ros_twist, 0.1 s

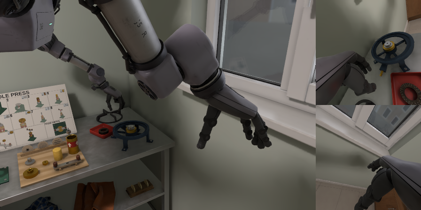R 487 -386 411, 0 0 -100, 100 0 0, 96, tips 15 -12 123, 26 105 124, 5 106 125, -16 106 122, -40 102 103. L 267 543 129, -1 0 -100, -95 31 1, 36, tips 15 -21 125, 23 -72 125, 5 -73 125, -11 -40 66, -27 -38 59. Base. Camera 253 -793 674, 19 91 -37, 98 -21 -1

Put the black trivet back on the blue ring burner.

right_twist: {linear: {x: 0.000, y: 0.000, z: 0.000}, angular: {x: 0.00, y: 0.00, z: 0.00}}
right_gripper: {position: 0.096}
right_thumb: {thumb_x: 0.000, thumb_y: 0.000, thumb_z: 0.000}
right_index: {index_x: 0.000, index_y: 0.000, index_z: 0.000}
right_middle: {middle_x: 0.000, middle_y: 0.000, middle_z: 0.000}
right_ring: {ring_x: 0.000, ring_y: 0.000, ring_z: 0.000}
right_little: {little_x: 0.000, little_y: 0.000, little_z: 0.000}
left_twist: {linear: {x: -0.025, y: 0.066, z: -0.006}, angular: {x: -0.03, y: -0.04, z: 1.04}}
left_gripper: {position: 0.036}
left_thumb: {thumb_x: 0.000, thumb_y: 0.000, thumb_z: 0.000}
left_index: {index_x: 0.000, index_y: 0.000, index_z: 0.000}
left_middle: {middle_x: 0.000, middle_y: 0.000, middle_z: 0.000}
left_ring: {ring_x: 0.000, ring_y: 0.000, ring_z: 0.000}
left_little: {little_x: 0.000, little_y: 0.000, little_z: 0.000}
cmd_vel: {linear: {x: 0.000, y: 0.000}, angular: {z: 0.00}}
